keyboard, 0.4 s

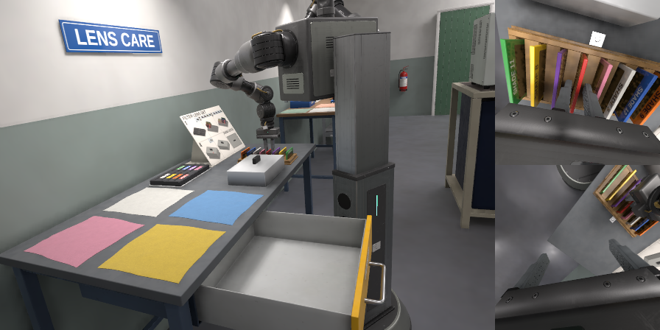R 237 163 1742, 0 100 0, -86 1 -52, 110. L 73 402 1598, 1 100 0, -92 1 40, 22. Base. Camera 1288, -3 28 96, 99 10 0

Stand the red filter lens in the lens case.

L> d1 f1 s1 x22
